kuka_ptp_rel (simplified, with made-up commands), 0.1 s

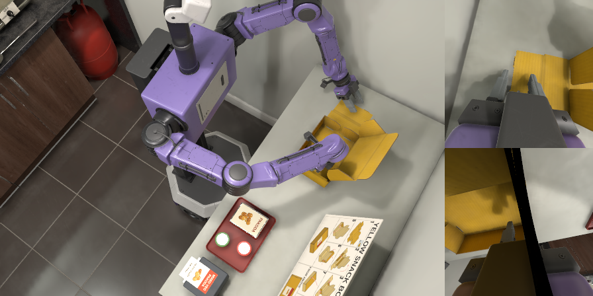R joints 89 5 82 59 -41 -109 97, 530 11 86, -22 0 -98, -15 -99 3, 22. L joints 127 19 -11 106 -59 32 17, 570 357 23, 67 -15 -73, -14 -99 7, 44. Torso joints 776. Base. Camera 607 -582 1531, -26 31 -91, 87 50 -8

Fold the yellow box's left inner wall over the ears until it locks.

R: PTP_REL {A1 0.05, A2 0.28, A3 -0.04, A4 0.31, A5 -0.01, A6 0.07, A7 -0.02}
L: PTP_REL {A1 -0.04, A2 -0.17, A3 -0.02, A4 0.12, A5 0.24, A6 0.17, A7 -0.20}
